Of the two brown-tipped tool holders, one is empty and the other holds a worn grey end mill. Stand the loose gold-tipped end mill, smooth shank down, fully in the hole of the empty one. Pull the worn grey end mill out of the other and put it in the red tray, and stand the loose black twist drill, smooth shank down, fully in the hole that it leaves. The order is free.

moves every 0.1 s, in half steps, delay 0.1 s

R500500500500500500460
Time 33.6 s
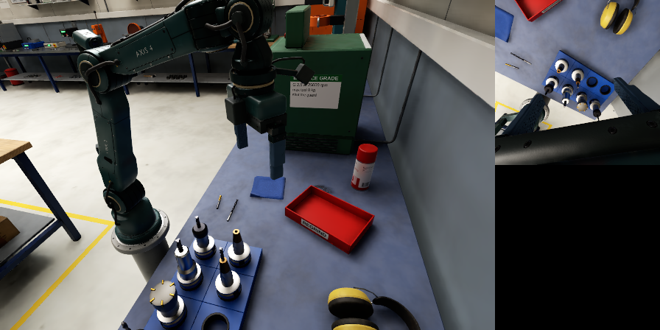C534 R496565351500600500548500412110

R503506503500504500460
R507516509500512500460
R514532519501528498460
R519552527501544498460
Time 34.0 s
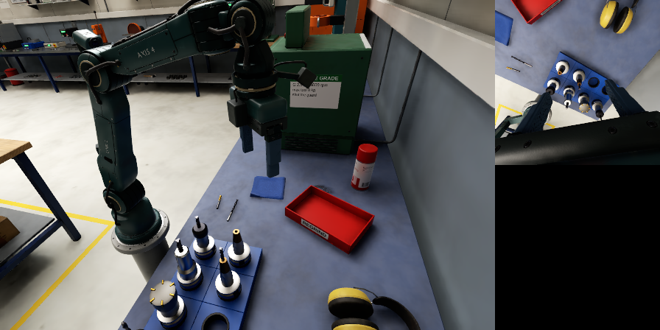C534 R497567352500600500543500410074

R521564532498552499464
R516568530496556498500
R513568527494556500500
R505578526490564498500
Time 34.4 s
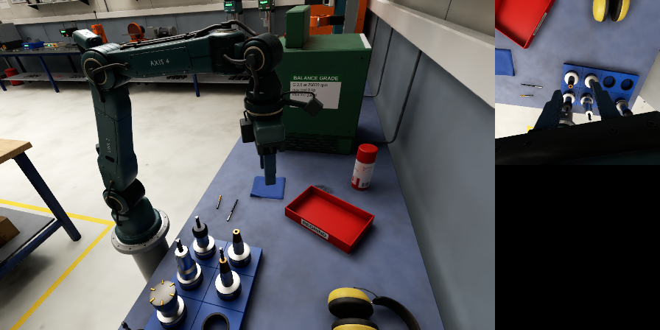C534 R501580359501600498506498400036

R498588525486572498500
R485592520480576496500
R475590514476576495500
R464584505471574490500
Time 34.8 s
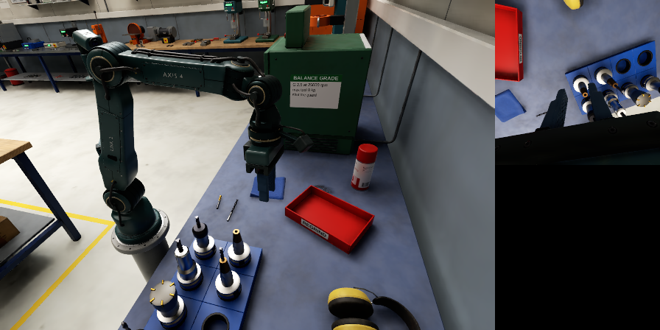C534 R500599363499599486456487411034

R455580494464572487500
R447568482459568483500
R439558475455564477500
R435544465451558471500
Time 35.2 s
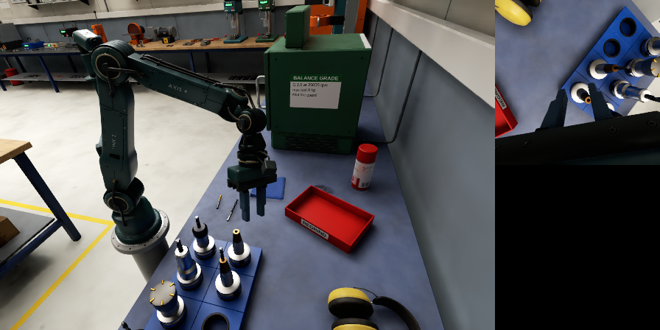C534 R490615361495592462417475450034

R436532456447550465500
R442518452449540462500
R449508451453528461500
R464504457464518468500
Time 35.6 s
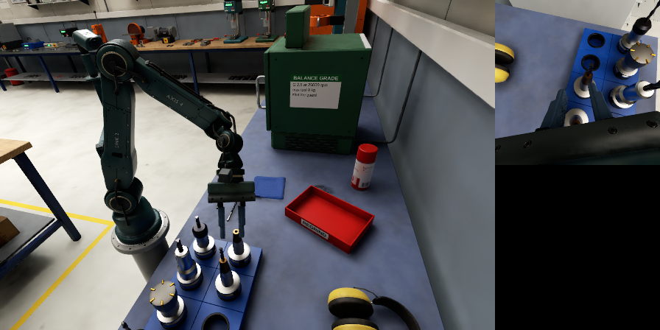C534 R477620352499573432402487488034

R478508465477510478500
R489506478487504488500
hold
R500500500
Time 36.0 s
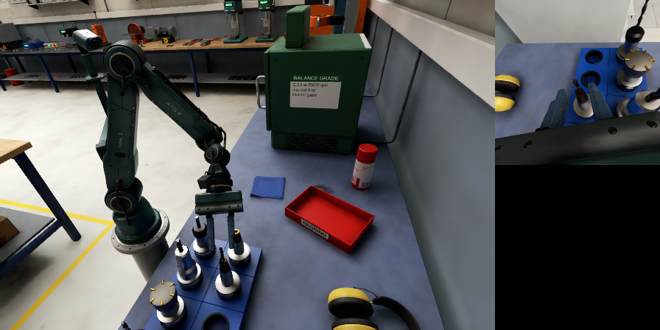C534 R472621346504561421400500495034

hold
R500502500500500500484
R500508494
R500514485500500500466
R499514487
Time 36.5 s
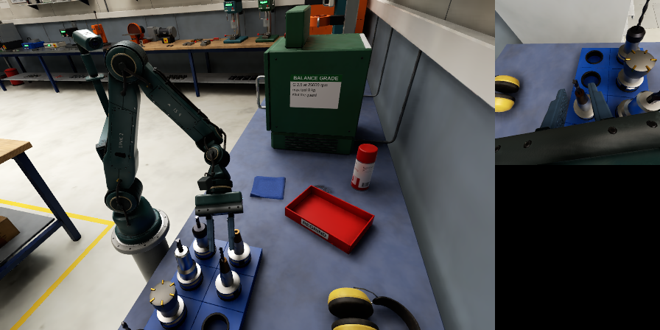C534 R472622345504561421400500495034

R499506493
hold
R500498500
R500482500
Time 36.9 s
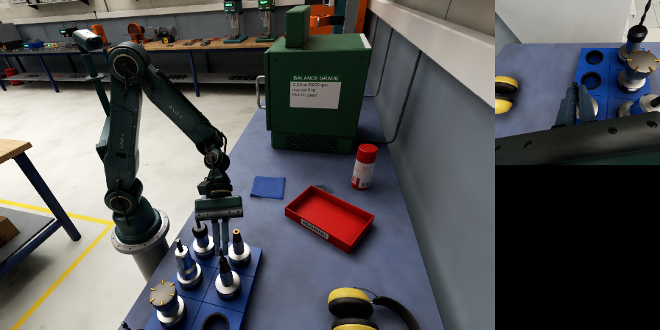C534 R472624344504561421400500495006

R500460500
R506444502501498503500
R514438503501492509500
R533452514500476522500
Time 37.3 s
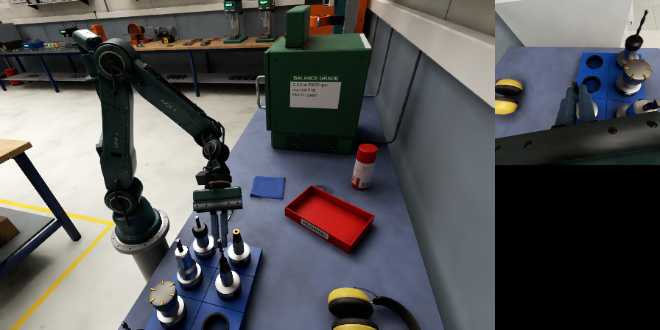C534 R473615344504562422400499494006

R551474523499458539500
R566494529499448549500
R571506533498444551500
R572512536498442551500
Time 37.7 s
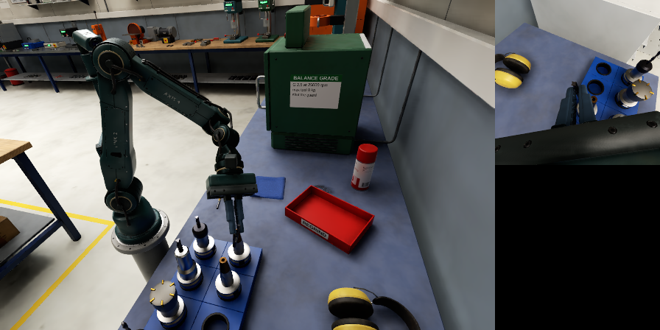C534 R484610349509564424411471465006

R569516537496440552500
R567520538494440552500
R566524540493440549500
R565526542493440549500
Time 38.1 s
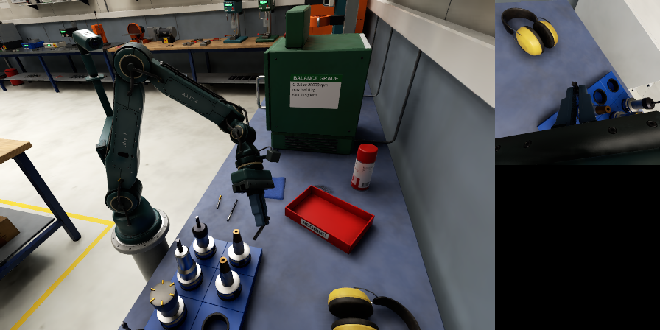C534 R498614357517567427449443436006

R565528542491438548500
R562530543491438548500
R562532545489438547500
R561534547488438545500
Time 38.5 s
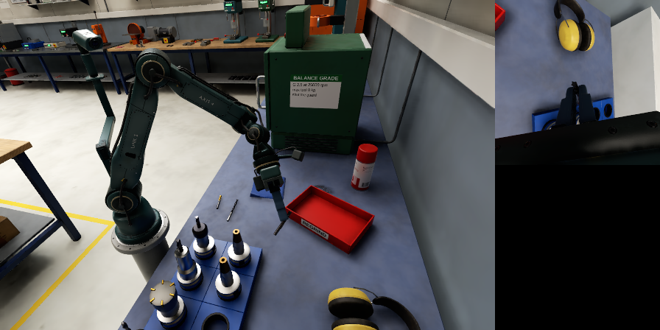C534 R512620366524570433504430429006

R559536546486436544500
R556538547486436544500
R554538548484436543500
R553540550483436541500
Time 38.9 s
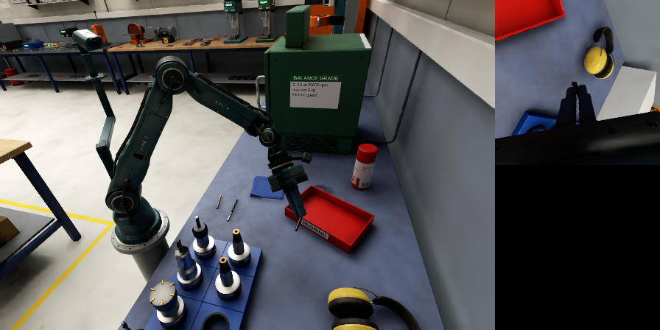C534 R524628375530573438555434449006

R554544552481434540500
R550544551481434540500
R549546555481434540500
R546548556480434537500
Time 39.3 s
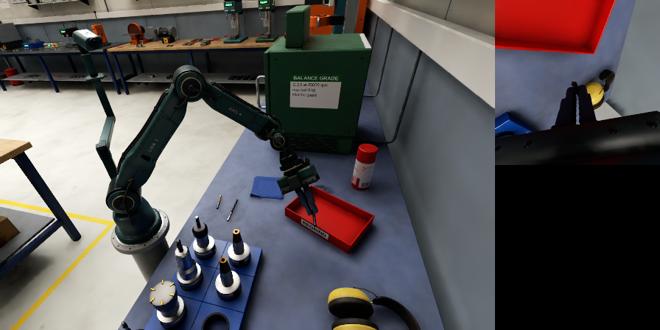C534 R535637386536575445587451491006

R544552555479432537500
R543554554477432534500
R541556553478434532500
R535560551480440528500
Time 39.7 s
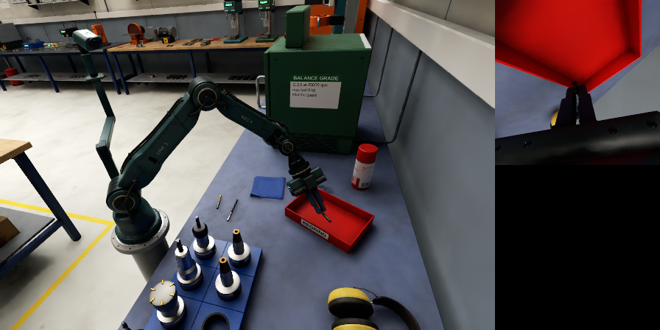C534 R545648398542577452589478541006

R529560546481444525500
R519552534486460518500
R511544520491474511500
R505526509496488505500
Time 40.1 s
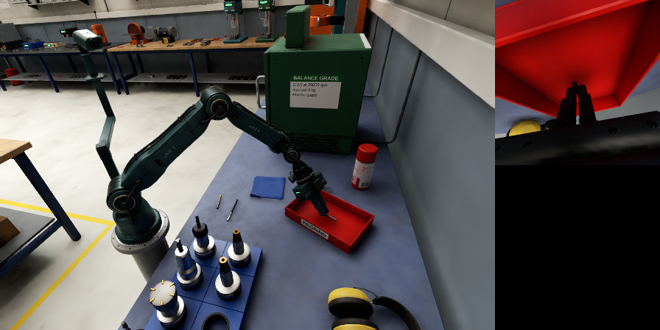C534 R550660406544579457571498570006

R501510503
hold
R500500500500500500500
hold
R500502500
R500504500
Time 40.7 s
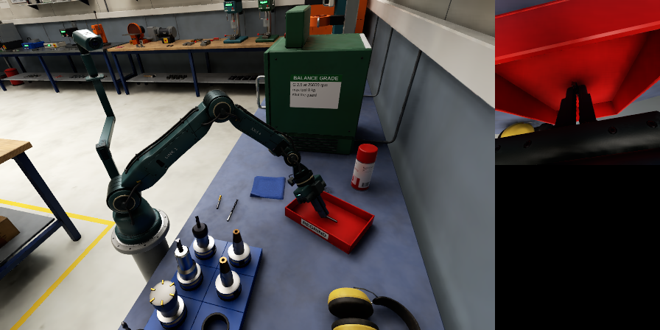C534 R551662407545579458568500573006

R500506500
R500508500
R500508500
R500500500
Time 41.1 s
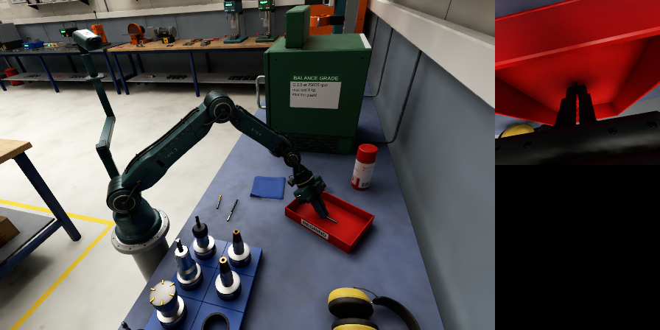C534 R551663407545579458568500573006

hold
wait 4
R500500500500500500522
hold
hold
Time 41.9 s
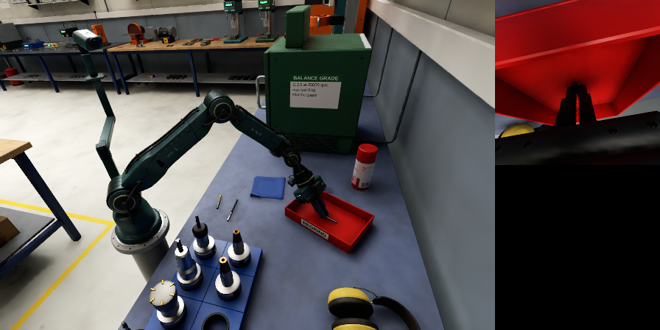C534 R551663407545579458568500573006

hold
hold
hold
R500494500
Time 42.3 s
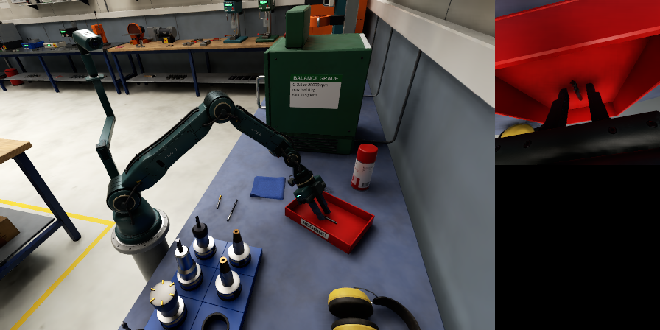C534 R551663407545579458568500573028

R498474499
R490454504502504501500
R465440518507514503500
R435440532513526505500
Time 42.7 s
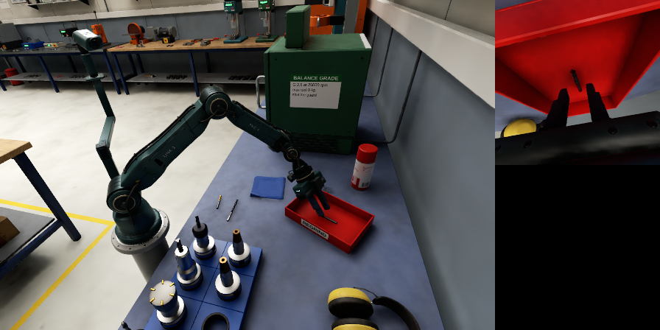C534 R549657407544580458570499572028

R408454540515538506500
R389474543517544507500
R380490539514546508500
R378496534510548508500
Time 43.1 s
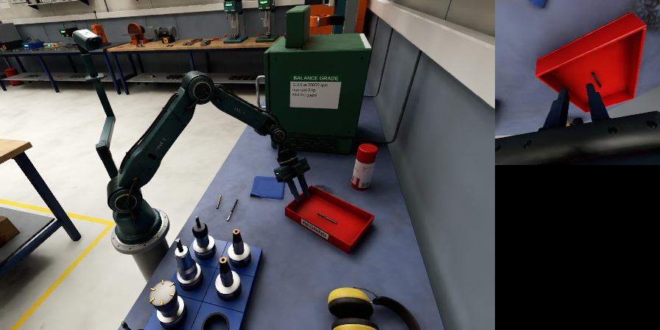C534 R529648416529586458587495550028

R376502527503548510500
R376508523499548508500
R375512516493548508500
R373514509489546506500
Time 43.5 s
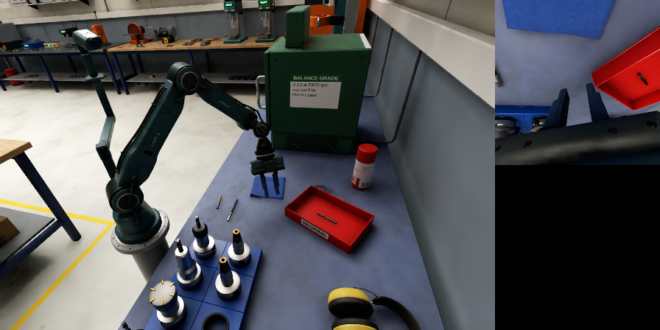C534 R504649421509587452598499518028

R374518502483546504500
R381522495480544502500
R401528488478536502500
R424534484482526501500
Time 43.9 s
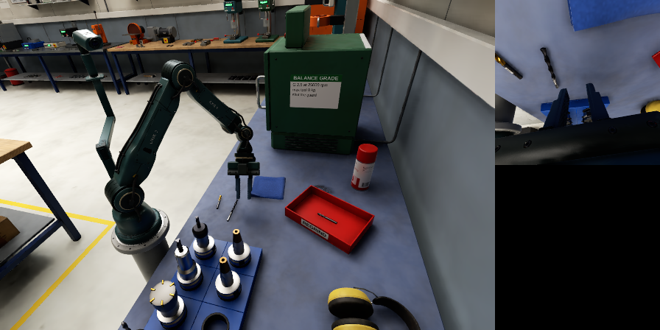C534 R479653422491581442599501487028

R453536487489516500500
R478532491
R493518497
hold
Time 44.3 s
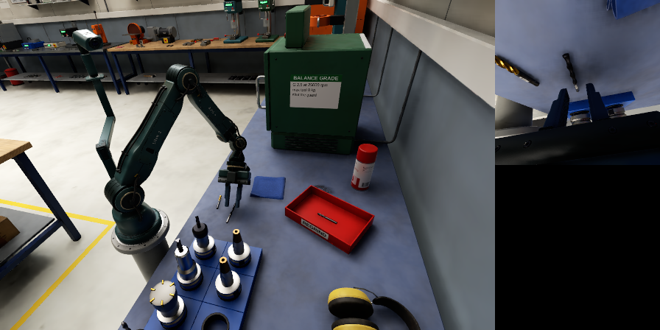C534 R470659419485577437597500477028

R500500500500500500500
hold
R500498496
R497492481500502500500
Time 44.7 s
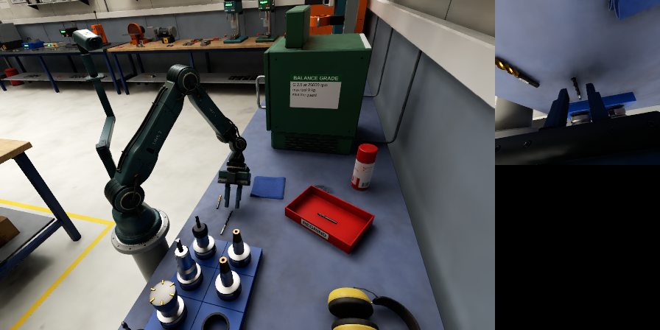C534 R470660419485577437597500477028

R490488466
R484492450500504500500
R483500447
R484508455
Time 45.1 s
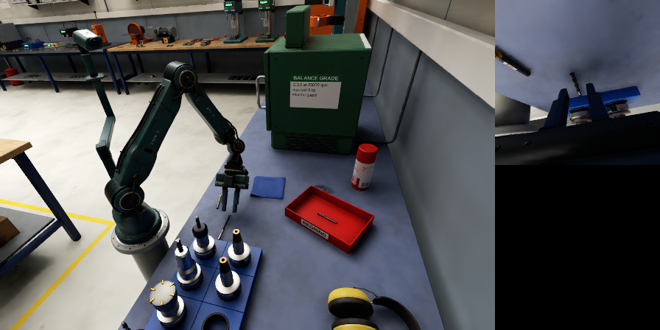C534 R468658411484577438597500475028

R490510472500502500500
R495508487
hold
hold
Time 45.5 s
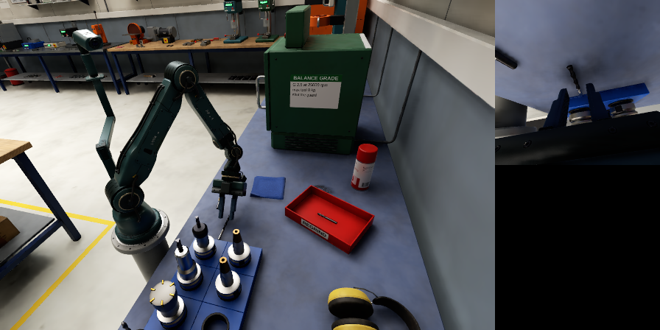C534 R465660406483577438597500474028

R497492486
R494488474
R491496468
R492508473
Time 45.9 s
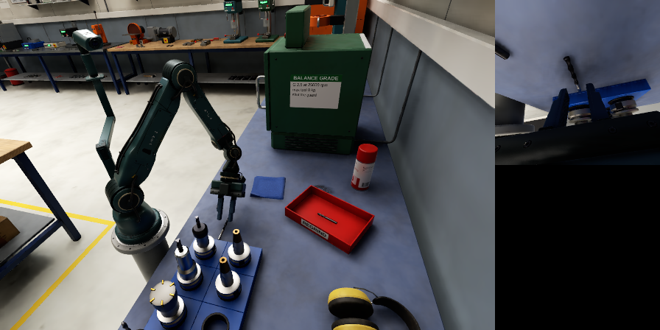C534 R465658402483577438597500474028

R495508485
R498504495
hold
hold
R500514500500498500494
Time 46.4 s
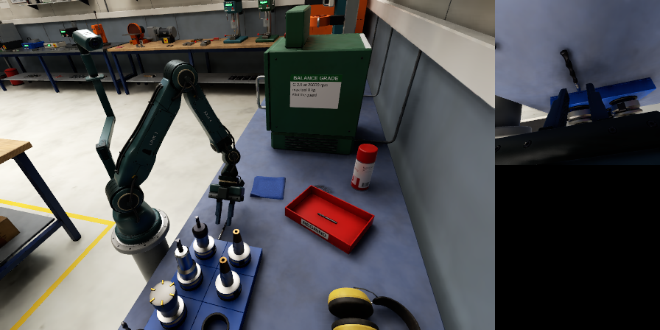C534 R464660400483577438597500474028

R500528500500498500488
R500526500
R500514500
hold
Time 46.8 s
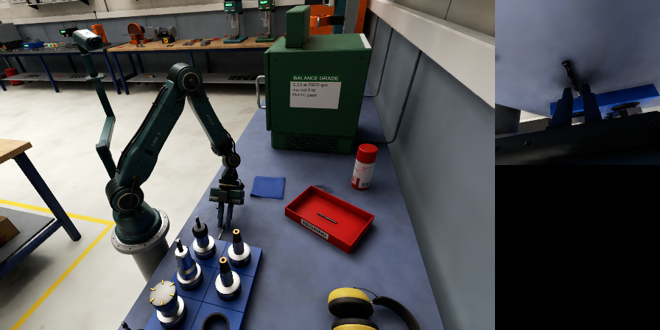C534 R464664399484577438597500475016

R500500500500500500484
hold
hold
hold
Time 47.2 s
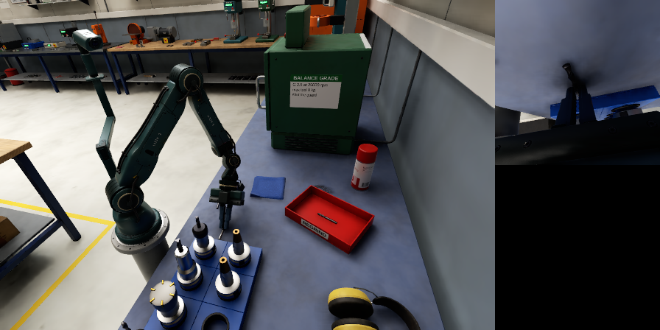C534 R464664400484577438597500475006

R500496500
R502476501499502497500
R505450498499508493500
R520428489498526480500
R531416478495548465500
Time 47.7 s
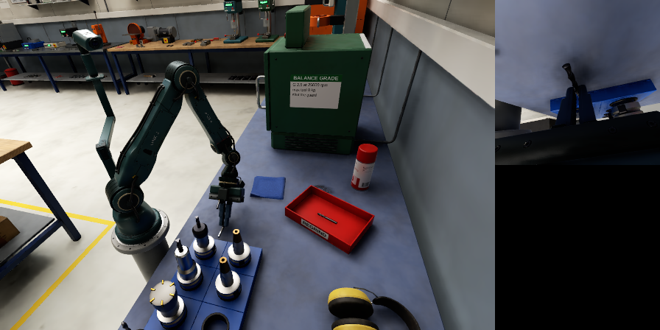C534 R464659399484577438596498473006

R536422469494562456500
R534432464493568454500
R533438462492570451500
R529444460491570453500
